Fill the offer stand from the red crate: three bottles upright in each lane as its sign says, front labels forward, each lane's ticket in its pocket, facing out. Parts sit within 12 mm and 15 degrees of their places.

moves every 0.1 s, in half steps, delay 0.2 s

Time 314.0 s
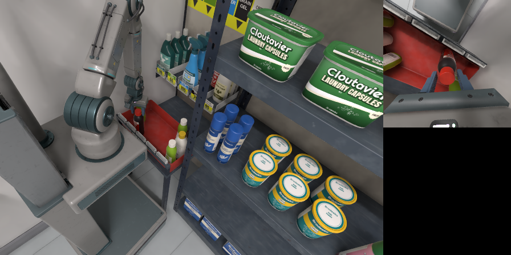C548 R461705450503599511401501516048e459559435

R500500497500500500460
R500500500500500500460
R500500500500500500460
R500500500500500500490
R500500500500500500490
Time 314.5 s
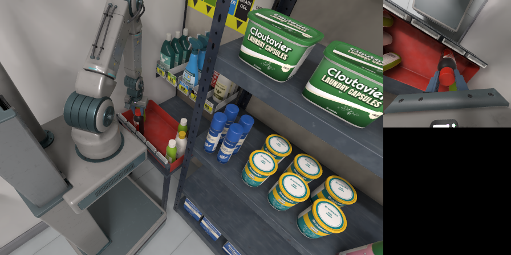C548 R461705450503599511401501515034e459560435

R500500500500500500490
hold
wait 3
R500486500
R500470500
R500444500
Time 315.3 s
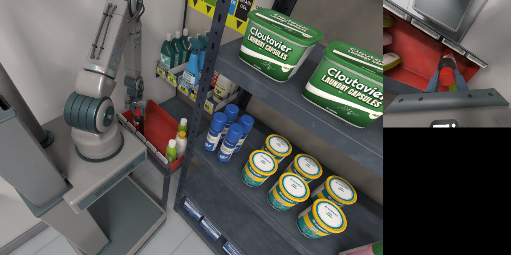C548 R461705450503599511401501516035e459560435

R500420500
R500394500
R500380500
R500368500
R503364500
